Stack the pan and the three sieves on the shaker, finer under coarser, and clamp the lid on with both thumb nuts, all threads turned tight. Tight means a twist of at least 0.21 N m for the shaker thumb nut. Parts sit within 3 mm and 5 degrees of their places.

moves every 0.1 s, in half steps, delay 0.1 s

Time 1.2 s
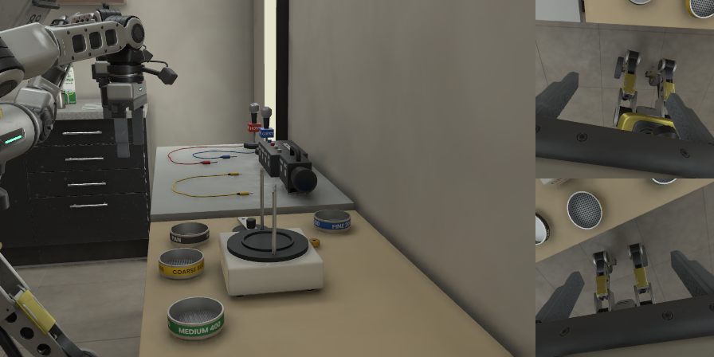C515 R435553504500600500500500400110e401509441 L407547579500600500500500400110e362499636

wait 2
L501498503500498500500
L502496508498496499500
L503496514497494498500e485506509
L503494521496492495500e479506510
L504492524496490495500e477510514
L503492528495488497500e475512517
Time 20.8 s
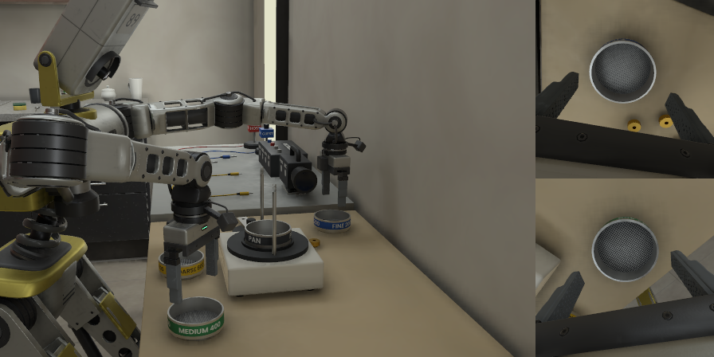C515 R468609470500600500458500409110e435534409 L547609602500600499525499403110e475548610

R500538500 L499538502
R500556500 L499558502
R498564499 L499566502
R500558500 L500558500
R500544500e511532502 L500544500
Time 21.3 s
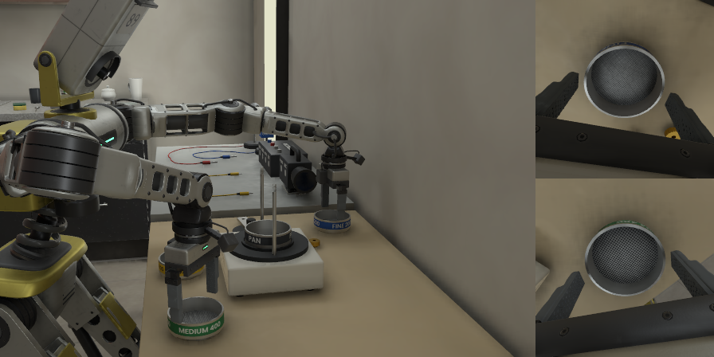C515 R468620470500600500458500409110e438538410 L546620602500600499525499403110e475554609

R500522500e504524500 L500522500
R500506500500502500500 L500506500
hold
hold
L500500500500500500460
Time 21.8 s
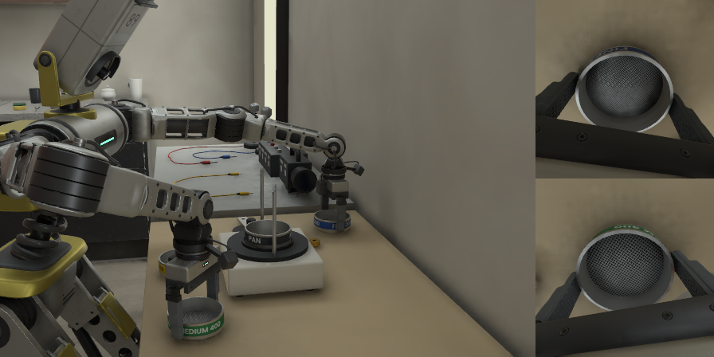C515 R468626470500600500458500409110e439543410 L546626602500600499525499403110e476557608

L500500500500500500460
L500500500500500500460
L500500500500500500490
L500498500500500500490
L500484500500500500490
L498466496500498500500
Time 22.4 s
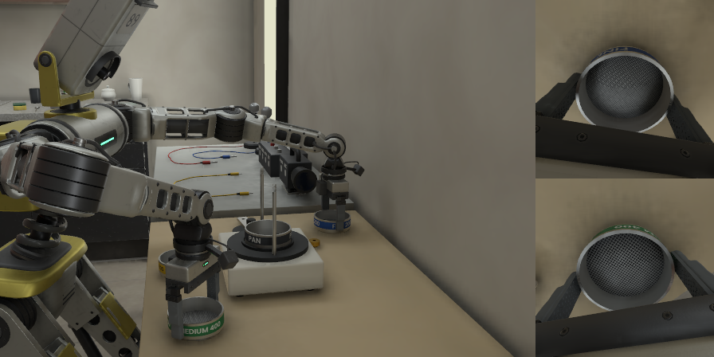C515 R468626470500600500458500409110e439543410 L546626602500600499525499403101e476557608

L489440481500494500500
L476420463500488500500
L466408445500484500500
L460406432500484500500
L456408427499482502500e487442509
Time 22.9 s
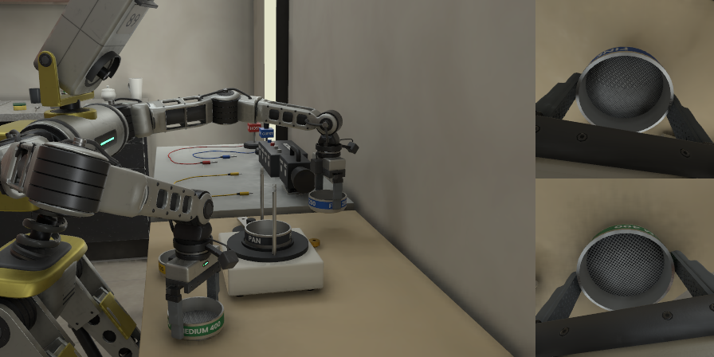C515 R468626470500600500458500409110e439543410 L541606593501600500534499406101e472546615

L455408426499482502500e488442500
L456408427499482502500
L457408425499482502500
L457408425499482502500
L456408427500482500500
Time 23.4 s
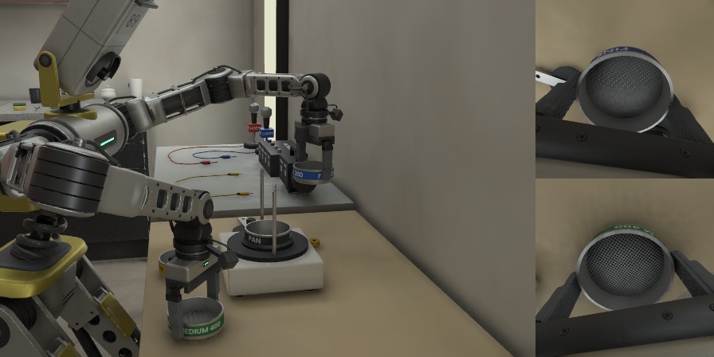C515 R468626470500600500458500409110e439543410 L529581573500600499549499413101e470532615

L456408427500482500500
L457408425500482500500
L455416422499482502500e494448454
L451426417499480502500
L445446408500480500500
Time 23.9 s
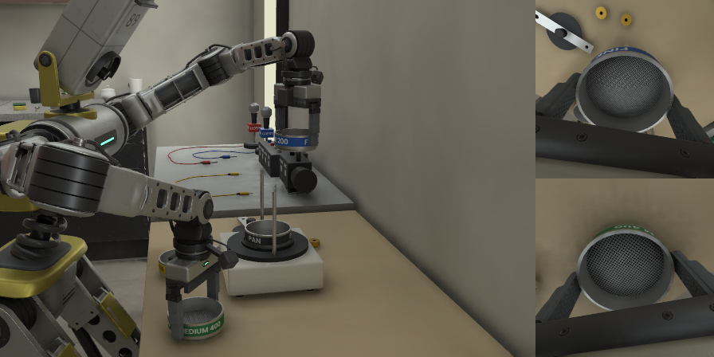C515 R468626470500600500458500409110e439543410 L517557552500600499564499423101e468518605

L440472400500482500500
L444510402500482500500
L451548414500482500500
L469586445499484502500e512516481
L487610475497488501500
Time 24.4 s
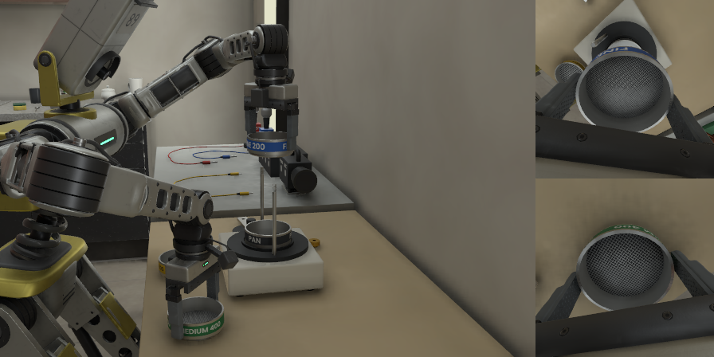C515 R468626470500600500458500409110e439543410 L502559527501600500576500435101e469513591

R500500500 L497616493497490501500
L500604500500492500500
L500576500
L500546500500498500500
L502520501
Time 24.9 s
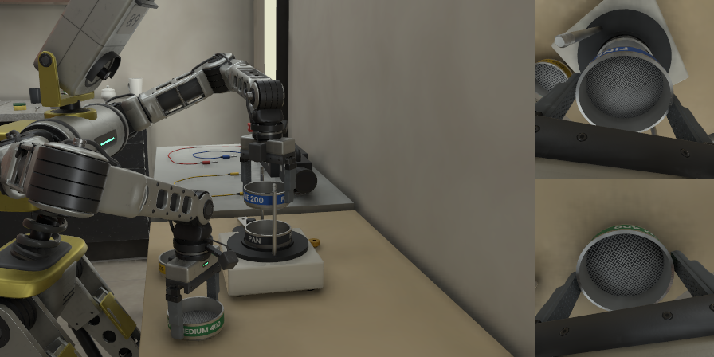C515 R468626470500600500458500409110e439543410 L501585525500600500581500441101e473522592

hold
L500498500
hold
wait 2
L500516500
L500534500
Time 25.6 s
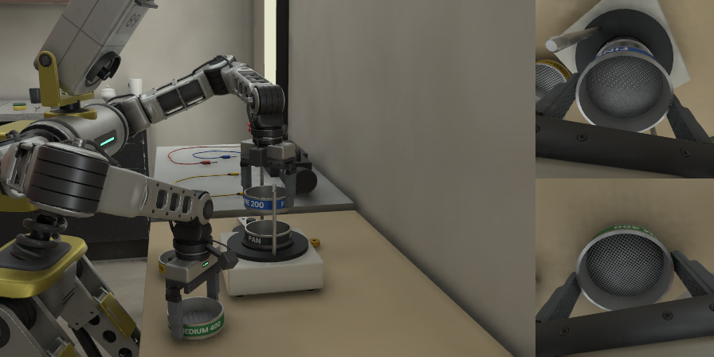C515 R468626470500600500458500409110e439543410 L501587525500600500581500441101e474523592

L500542500e506512499
L500540500e506514499
L500532500e504512498
L500524500
L500518500
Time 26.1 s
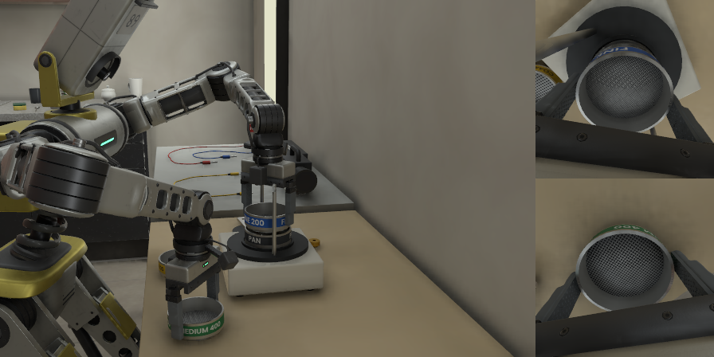C515 R468626470500600500458500409110e439543410 L501598526500600500581500441101e476527591

L500516500
hold
hold
R500500500500500500460 L499502502500500500510
R500500500500500500460
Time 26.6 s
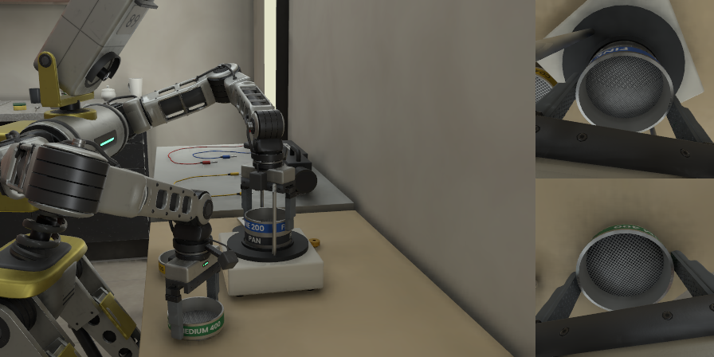C515 R468626470500600500458500409110e439543410 L501599525501600499581499441101e476528591

R500500500500500500460
R500500500500500500490
R500500500500500500490
R500500500500500500490
R500498500 L500500500
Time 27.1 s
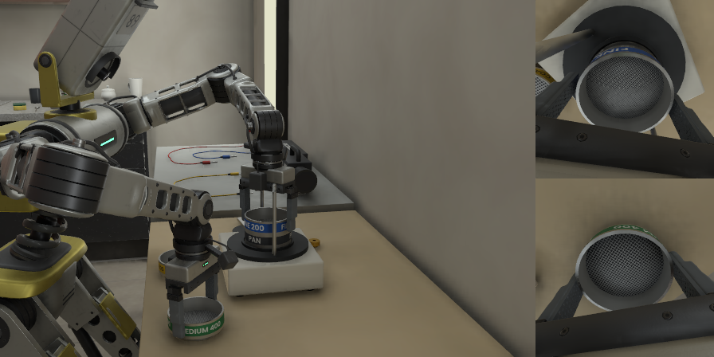C515 R468626470500600500458500409101e439543410 L501600526500600500581499441110e476528592

R500484500 L500486500
R502464501 L500466500
R502434504 L502434501
R505408508 L500410507
R511392519e495450508 L494404532500506500500
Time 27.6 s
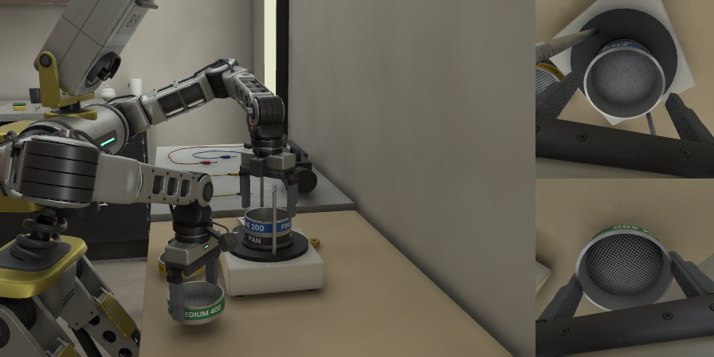C515 R469615470500600500458500409101e437540409 L501589526501600499581499441110e475525592

R518388531e509444523 L488412563500514500500
R528392546e526444538 L485430590500518500500
R533400559e536446551 L483446605500522500500
R542410572e545450564 L481458611502524501500
R546418580e548454573 L481472611502524501500
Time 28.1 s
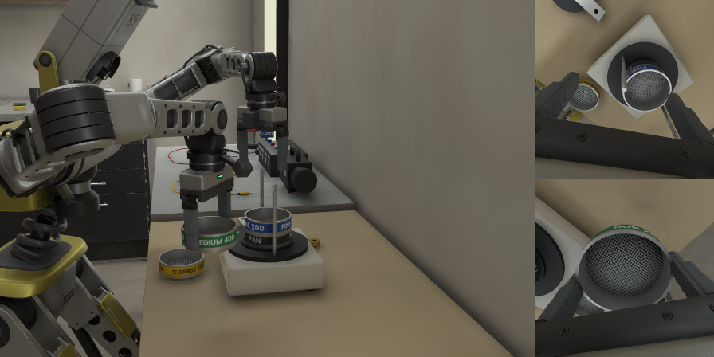C515 R475586482500600500458500409101e441525417 L498569547501600499571499430110e466518610

R548424581e545456581 L483514601502524501500
R550426582e540462585 L485560590502524501460
R550426584e536466589 L486588581502524501460
R550426584e532470594 L488594578500522500460
R551436587e530478602 L488594575500522500483
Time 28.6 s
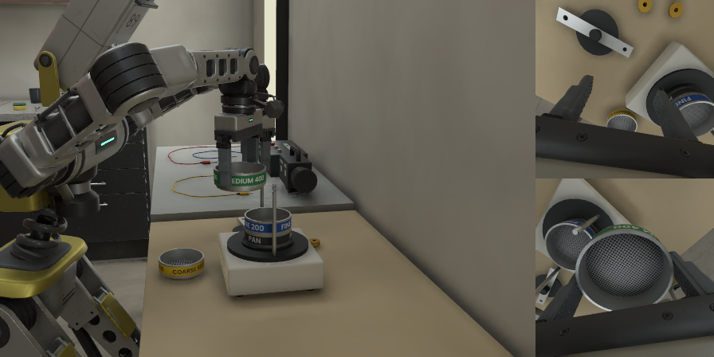C515 R489565505500600500458500409101e453514439 L493581573501600499553499415068e455527632

R553454588e529492607 L487594572500522500500
R548502581e529512592 L488592563500522500500
R539550565e528528568 L491584551500520500500
R525584535e524536529 L496562528502514501500
R511594509e520536499 L499540509502508501500
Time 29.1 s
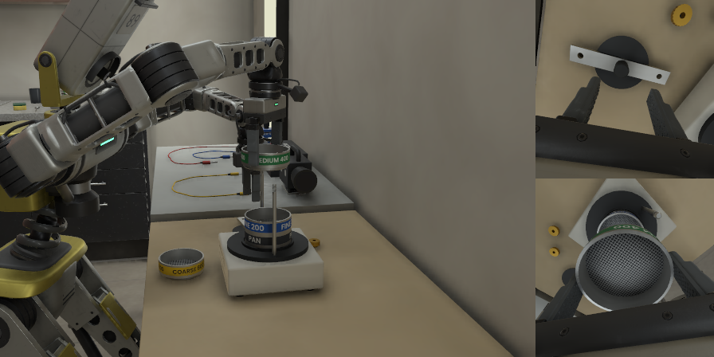C515 R501565526500600500458500409101e461514465 L490605590500600499535499406060e444541644

R502576497 L501520498
R499548497
R500522500
hold
hold
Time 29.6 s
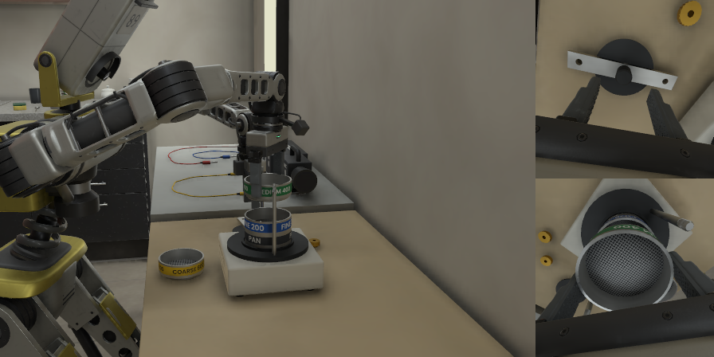C515 R501579526500600500458500409101e464521464 L490609590500600500533500406060e444543645

hold
R498514499 L498514499
R498532499 L497530501
R499540497 L497550501
R499538497 L499560502
R500530500 L500552500
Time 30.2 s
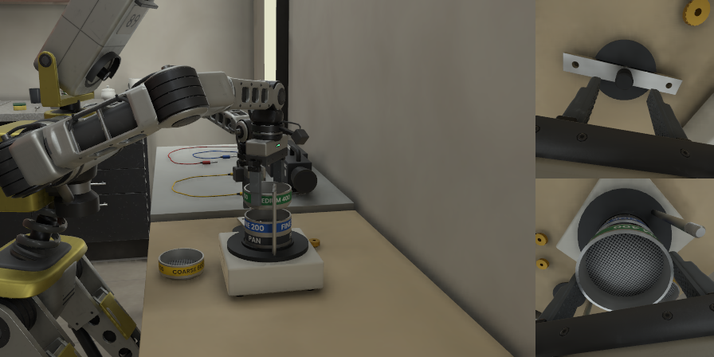C515 R501585525500600500458500409101e465523463 L490615590500600500533500406060e445545644

R500524500 L500536500e507504497
R499518502 L500518500
R500514500
R500508500
L500500500
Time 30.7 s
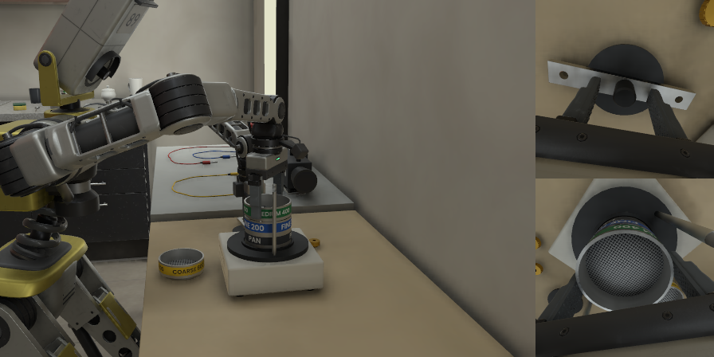C515 R501592525500600500458500409101e466526463 L490624590500600500533500406060e447546644

hold
hold
R500502500500500500510
hold
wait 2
R500490500
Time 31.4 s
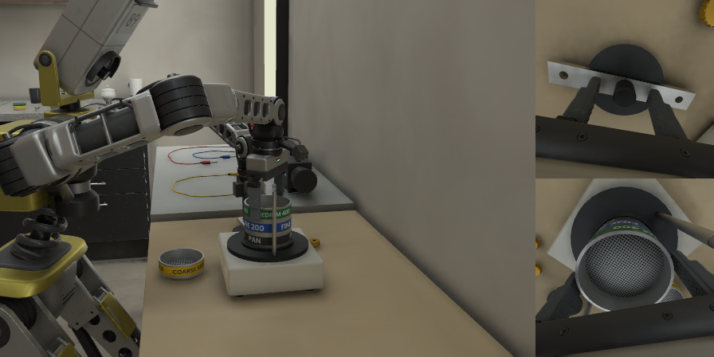C515 R501592525500600500458500409110e466526463 L490624590500600500533500406060e447546644

R500476500
R500450500
R500422500
R494400501500502500500e479454508
R482390503e474448507
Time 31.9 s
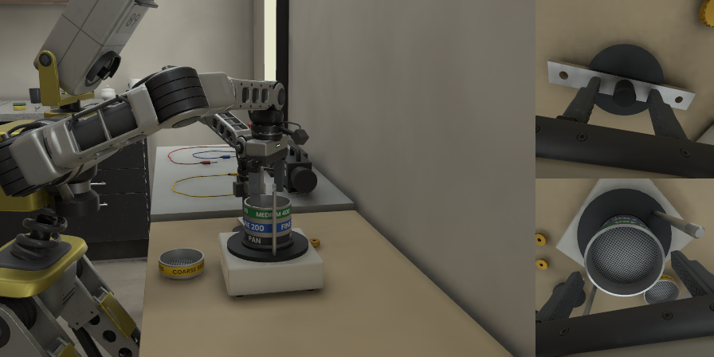C515 R501581525500600500458500409110e465522463 L490624590500600500533500406060e447546644

R454416506500504500500e473454494
R416468508500508500500e475464477
R398522508499508502500e481478471
R404560510499508502500
R414586509500508500500
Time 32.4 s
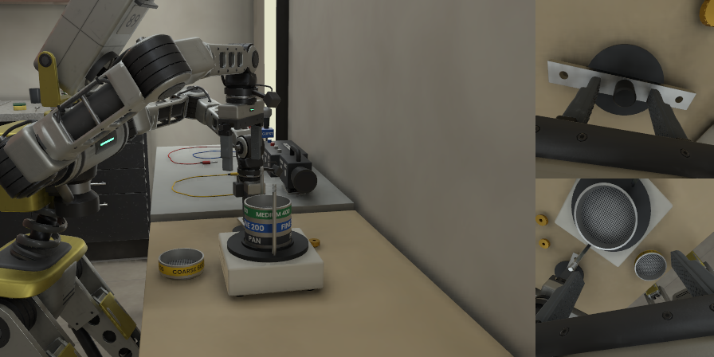C515 R482569527501600500453500412110e458511459 L490624590500600500533500406060e447547644

R419594508502508501500
R419594508502508501500
R419592508500508500500e509506523
R426590508499508502500e509506534
R436586507501506503500
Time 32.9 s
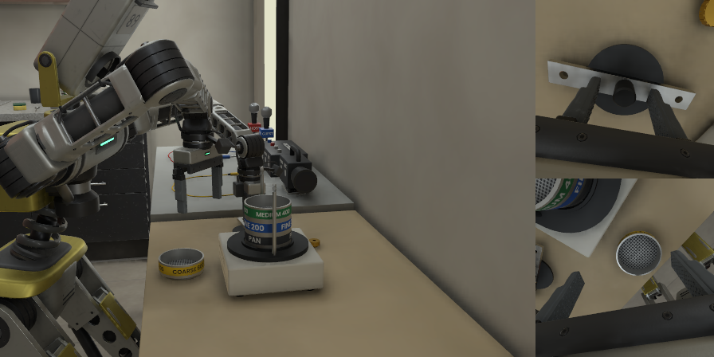C515 R462592529501600500447500415110e460513461 L490623590500600500533500406060e447547644

R455574504502506501500
R480552501
R496530500500502500500
hold
hold
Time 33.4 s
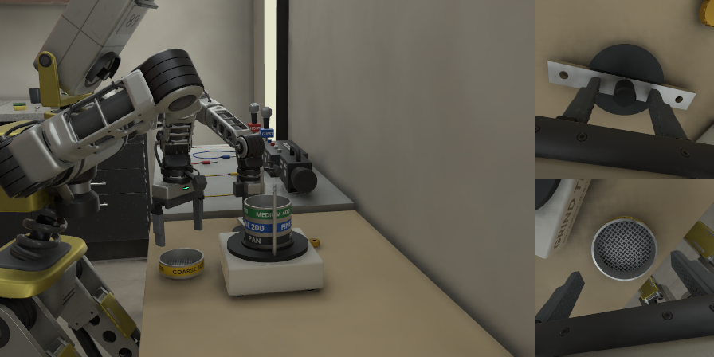C515 R452609530500600500443500418110e463517469 L490624590500600500533500406060e447547644

hold
R502518501
R502538501
R502556501
R502564501
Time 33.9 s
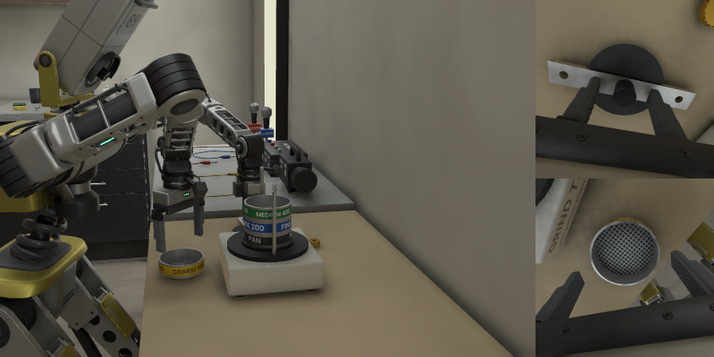C515 R452613530500600500443500418110e464519470 L490624590500600500533500406060e447547644

R500558500e511528528
R500544500e507516519
R500522500
hold
R500500500
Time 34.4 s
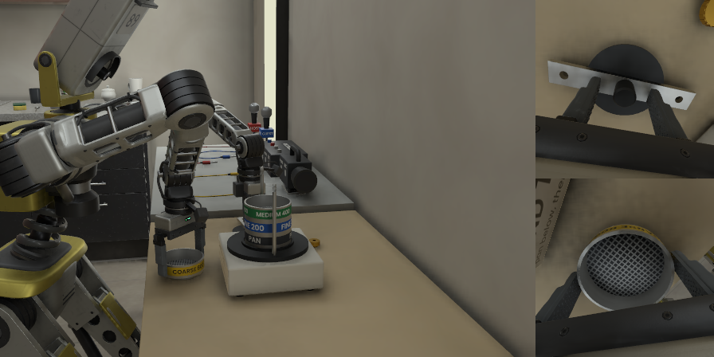C515 R453626531500600500443500418110e466526476 L490624590500600500533500406060e447547644

hold
R500500500500500500460
R500500500500500500460
R500500500500500500460
R500500500500500500490
R500496500500500500490
R500482500500500500490
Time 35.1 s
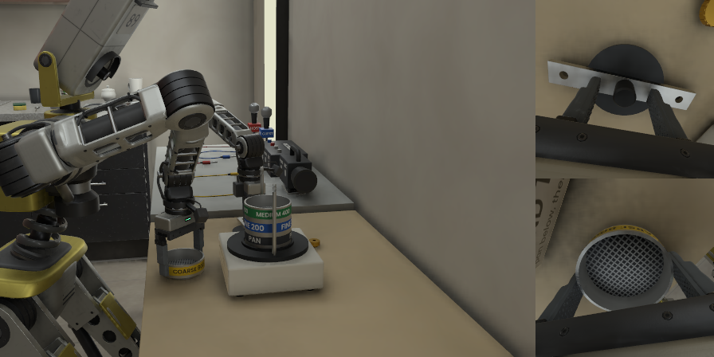C515 R453626531500600500443500418100e466526476 L490624590500600500533500406060e447547644

R503462499
R515432498
R530402498
R541386495
R548382495
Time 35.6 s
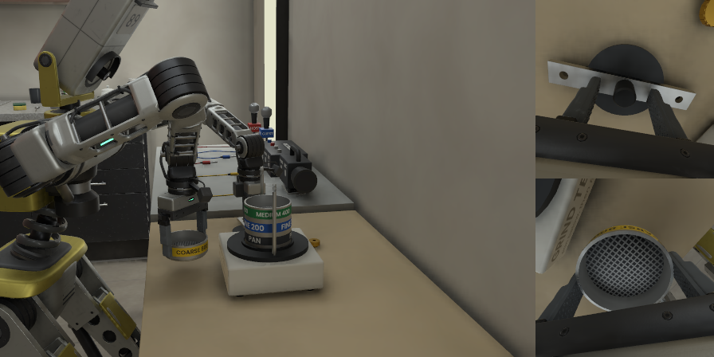C515 R456611530500600500443500418100e464519469 L490624590500600500533500406060e447547644

R550382496e474464462
R553382496e474466474
R558384494e479472482
R568394494e487482494
R591422492e500498507
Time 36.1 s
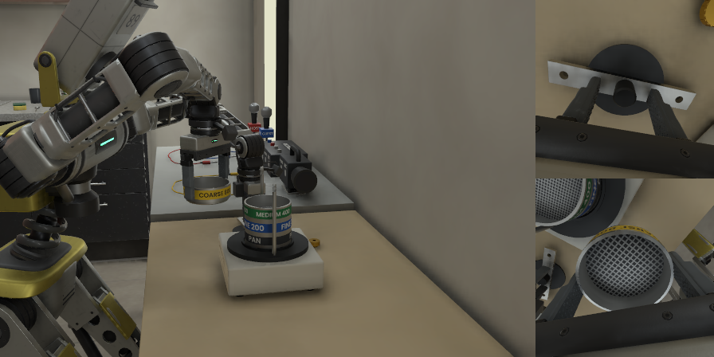C515 R472576529500600500443500418100e457509459 L490623590500600500533500406060e447547644

R611454490e513514520
R619482488e522526528
R609502489e523530534
R568522494
R527532498
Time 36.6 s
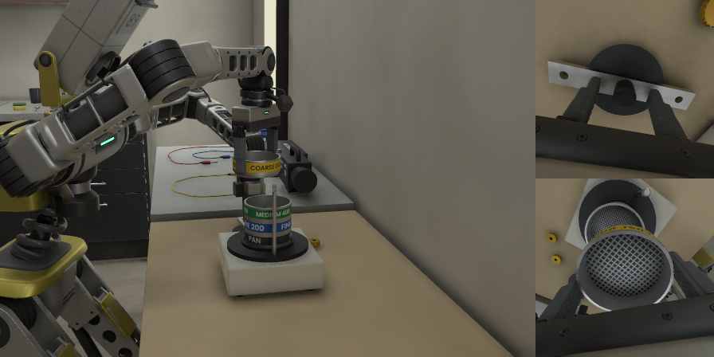C515 R498567526499600500443500418100e460514464 L490624590500600500533500406060e447547644

R506524499
R500510500
hold
hold
hold
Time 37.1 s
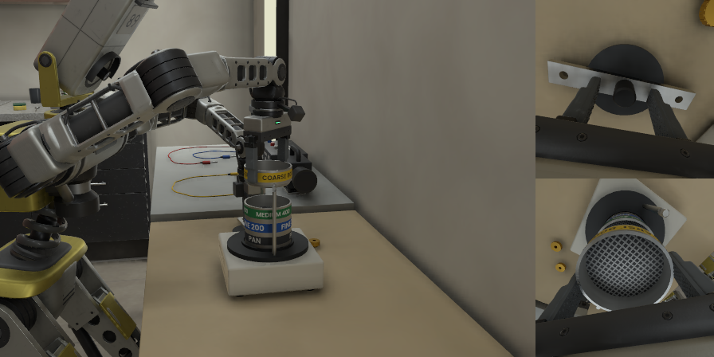C515 R501572526500600500443500418100e462517465 L490624590500600500533500406060e447547644

R500516500
R500532500
R500540500
R498538499
R498532499
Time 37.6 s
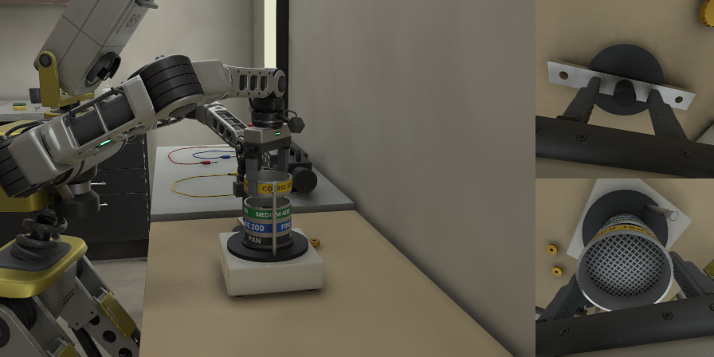C515 R501579526500600500443500418100e463519464 L490624590500600500533500406060e447547644

R500524500
R500518500
R500514500
hold
R500502500
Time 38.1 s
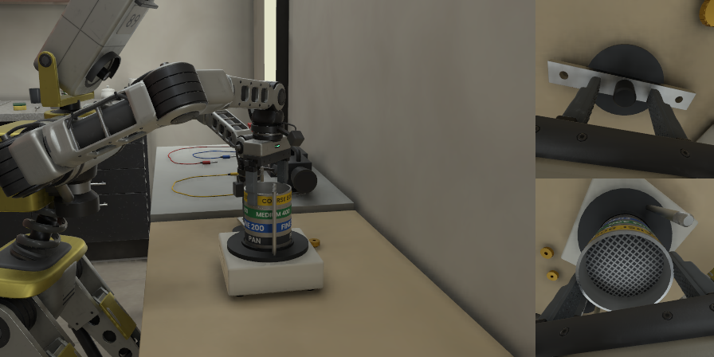C515 R501584526500600500443500418100e464522464 L490624590500600500533500406060e447547644

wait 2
R500502500500500500510 L500500500500502500460
L500500500500502500460
L500500500500500500460
L500500500500500500475
R500500500
hold
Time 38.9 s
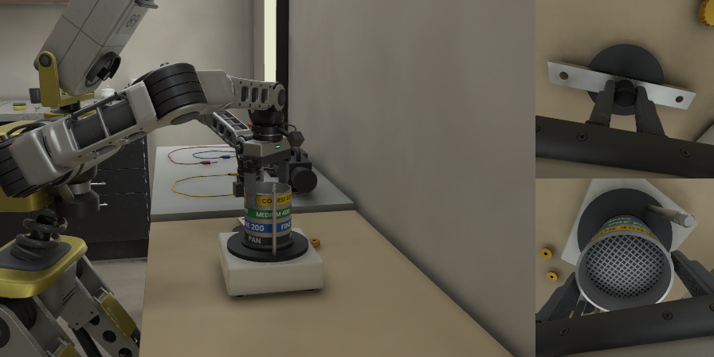C515 R501585526500600500443500418110e464522464 L490624590500600500532500405025e447547644

R500492500 L500490500
R500476500 L500474500
R500446500 L500444500
R498414499 L500410500500502500500
R486410477e476458485 L500384500500504500500e482466505
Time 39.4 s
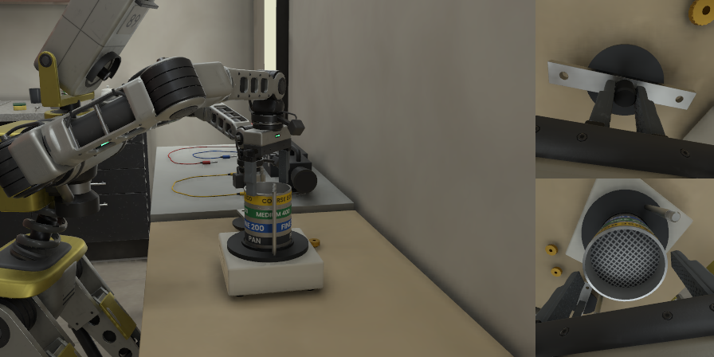C515 R501576525500600500443500418110e463520464 L490615590500600500532500405025e445545644

R469434437e467460441 L498374499500504500500e486460503
R454464404e462472404 L499370494500504500500e493460496
R444486391e455486388 L501370487500506500500e506456487
R442498387e447498386 L506376468500506500500e523448472
R441502384e441508389 L511388443500504500500e538442455
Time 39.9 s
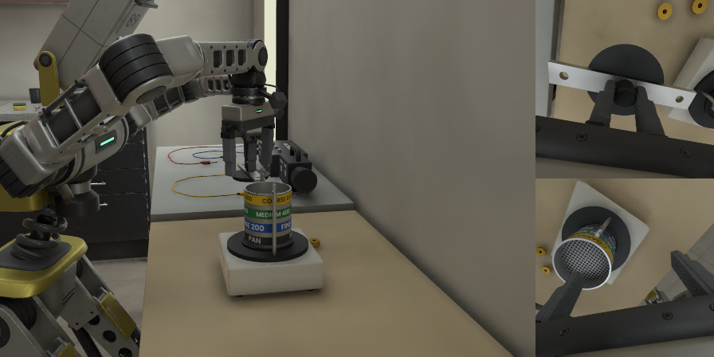C515 R491563505501600500443501418110e454511446 L490580588500600499528499404025e443535644

R441502384e433516393 L516402420500504500500e549438439
R441502384e426524400 L518418402500506500500e554438423
R443502388e422532410 L518436390501506498500e554442411
R445502393e423538420 L520450383501504498500e552450403
R456500413e434536439 L522464376500504500500e548460395
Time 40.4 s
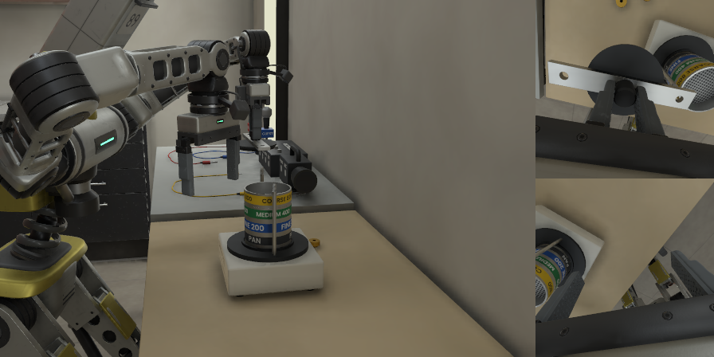C515 R475564474501600501443501418110e435516417 L494557563500600500523500403025e456519626

R469500440 L523478375498504499500e544472390
R483502468 L522488376498506499500e537482391
L520496383e530490391
R499500497 L516508408500504500500e522500414
L512518448e513506454
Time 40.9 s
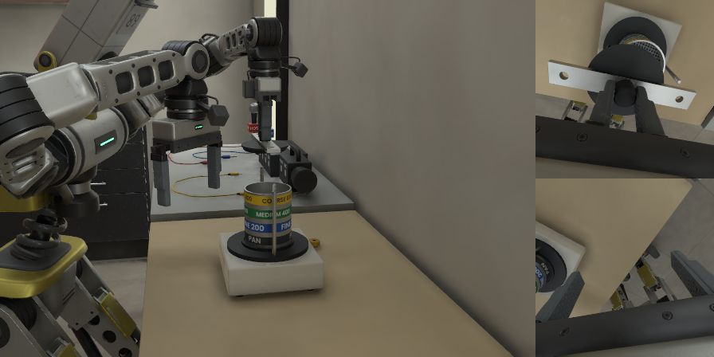C515 R469564462500600500443501418110e424523408 L500553530500600500519500402025e467511596

L505518482498502499500
L502510497
hold
hold
hold
L499510502
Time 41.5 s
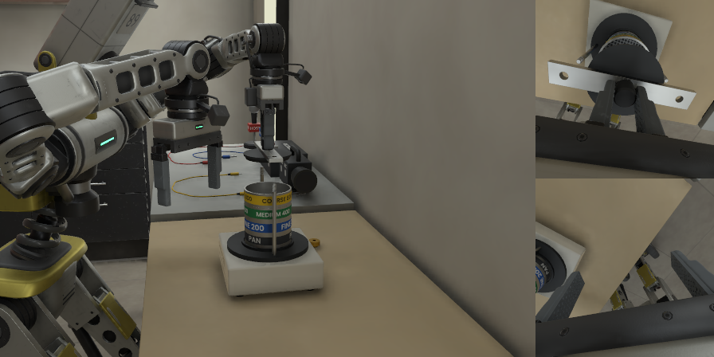C515 R469564462500600500443500418110e424523408 L501556525500600499518499402025e469513589

L499522502
L502536501
L500544500
L500538500
L500524500
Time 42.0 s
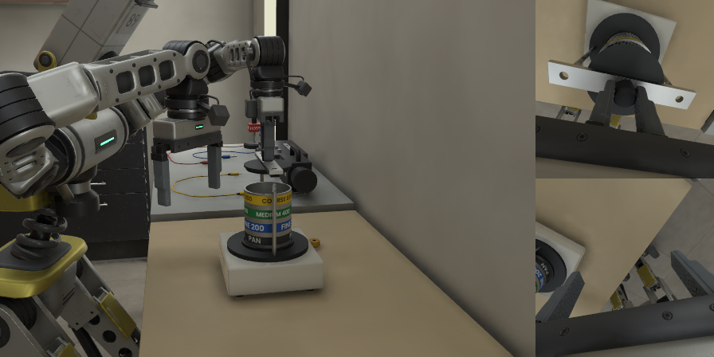C515 R469564462500600500443500418110e424523408 L501564526500600499518499402025e470516591

L500512500
hold
hold
hold
L500500500
L500504500
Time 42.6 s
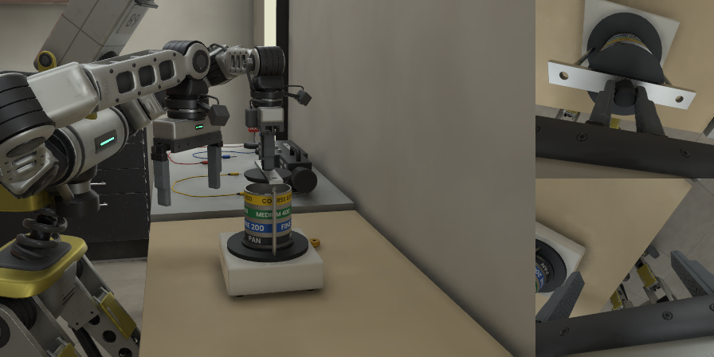C515 R469564462500600500443500418110e424523408 L501567526500600499518499402025e471517592

L500510500
L500516500
L500522500
L498522499
L498520499
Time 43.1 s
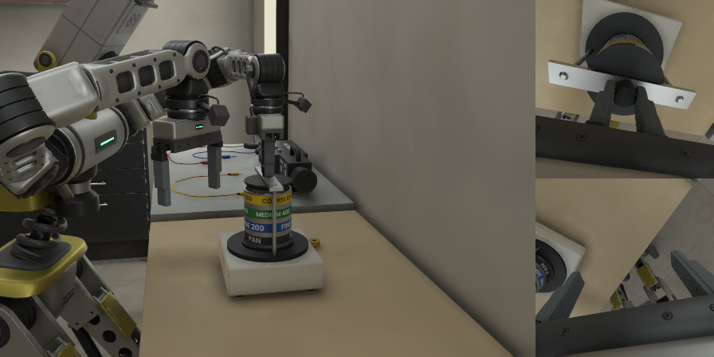C515 R469564462500600500443500418110e424523408 L501572526500600499518499402025e472519592

L500516500
L500510500
hold
hold
L500502500500500500525
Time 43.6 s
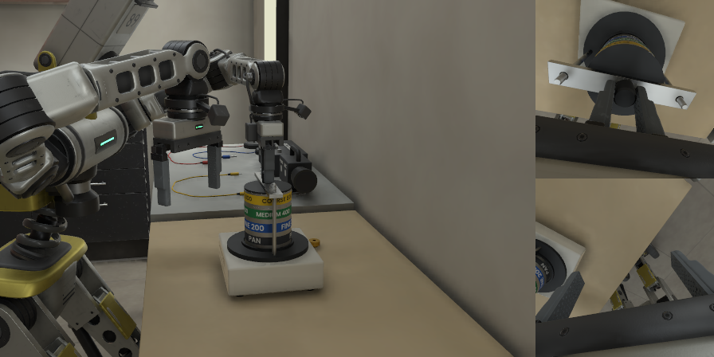C515 R469564462500600500443500418110e424523408 L501574526500600500518499402025e473520592

hold
hold
hold
L500492500
L500476500500496500500
L504458509500484500500e486476503
